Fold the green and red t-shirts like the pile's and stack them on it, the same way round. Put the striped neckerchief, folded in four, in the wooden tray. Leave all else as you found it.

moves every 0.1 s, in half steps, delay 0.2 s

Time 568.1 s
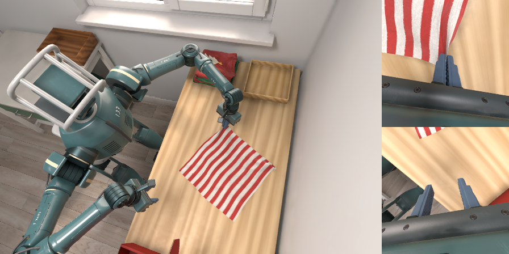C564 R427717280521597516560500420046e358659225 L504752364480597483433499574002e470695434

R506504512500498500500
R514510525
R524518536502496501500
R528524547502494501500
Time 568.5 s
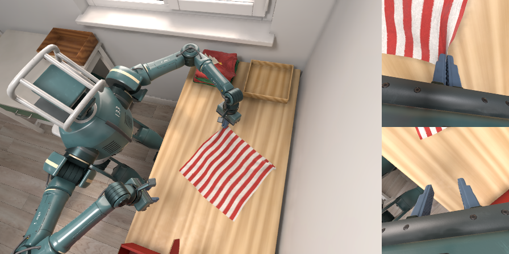C564 R428718282521597516561500421046e359659225 L504752364480597483433499574002e470695434

R533530554500492500500
R535534558500492500500e574486530
R536538557500492500500e575490535
R537542555500492500500e574498534
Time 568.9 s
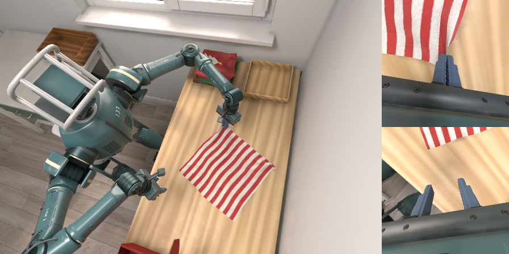C564 R435723292519597517565500424046e371656229 L504752364480597483433499574002e470695434

R533544554501492498500e571506535
R532544552501494498500e566512534
R532546549500496500500e564514537
R530550548e562514541 L500500500
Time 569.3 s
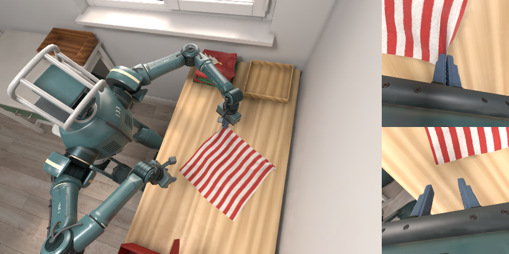C564 R442732303518597518569501427046e388656236 L504752364480597483433499574002e470695434

R526548540501498498500
R520542531
R514532522
R509522516
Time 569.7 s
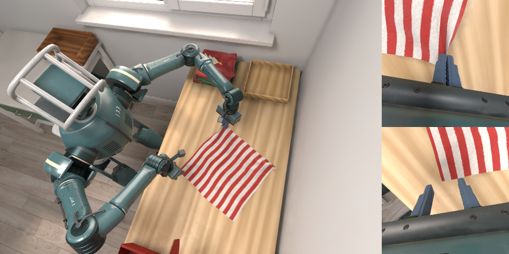C564 R448743312518597518570501429046e401659244 L504752364480597483433499574002e470695434

R507510507
hold
hold
hold
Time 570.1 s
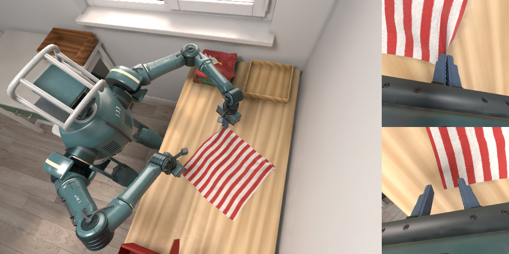C564 R450747315518597518570500428046e405662247 L504752364480597483433499574002e470695434

R498508499
R498524499
R497536500
R499536502
R500536500
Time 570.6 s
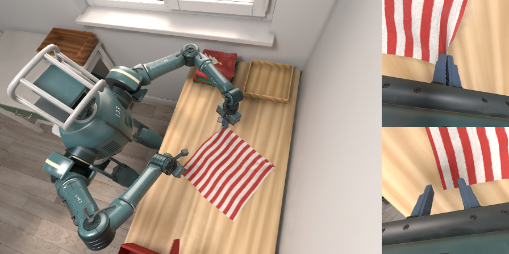C564 R450750315518597518570501429046e406663247 L504752364480597483433499574002e470695434

R500538500498502499500
R499532502
R498518499500500500500
R500508500
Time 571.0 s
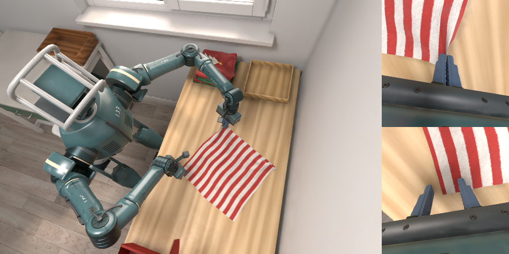C564 R450758315518597518569500428046e409667248 L504752364480597483433499574002e470695434

R500506500
R500506500
hold
hold
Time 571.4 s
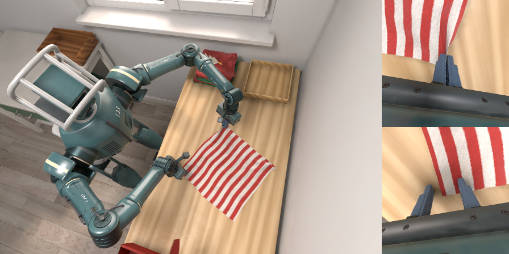C564 R450759315519597518569500428046e409668249 L504751364480597483433499574002e470695434

hold
R500506500500500500496
R501506498
R502506497500500503495
R502506497
R502506497502500501496
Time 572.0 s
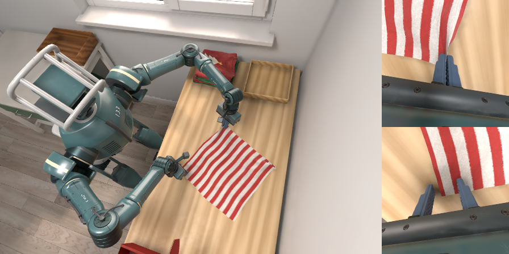C564 R450759315519597517569499428039e409668249 L504752364480597483433499574002e470695434

R502506497
R502506497500500500497
R503506495
R502506497500500503495
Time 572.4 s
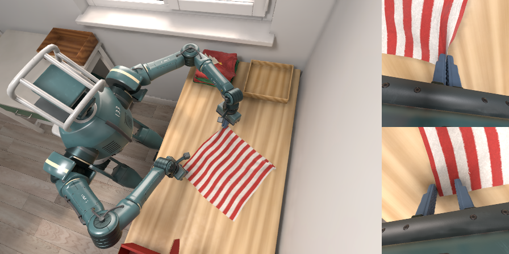C564 R451759314519597518569500428032e409669248 L504752364480597483433499574002e470695434

R503506495
R502506497502500501497
R502506497500500500500
R502506497500500500496
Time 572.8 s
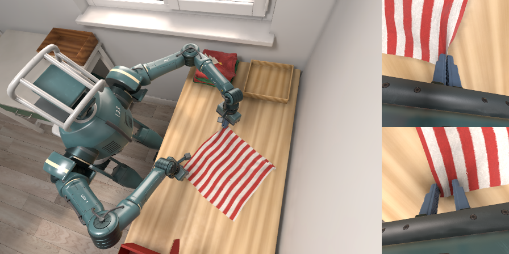C564 R452759314519597518569500428023e409669248 L504752364480597483433499574002e470695434

R503504495
R502506497500500503497
R503506495
R503506495500500500492
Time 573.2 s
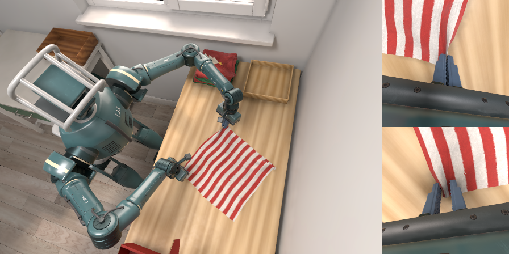C564 R452759313519597518569500428016e409669248 L504752364480597483433499574002e470695434

R505506493500500500492
R501506496
R501506496499500502495
hold
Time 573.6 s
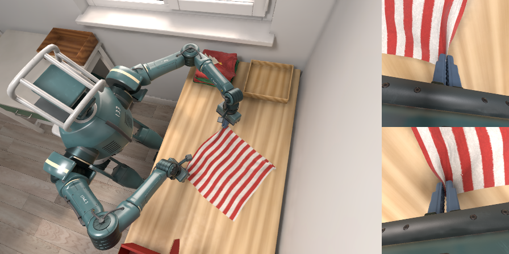C564 R453759312519597518570500428006e409669247 L504752364480597483433499574002e470695434

R501504498500500500500
hold
R498506499
hold
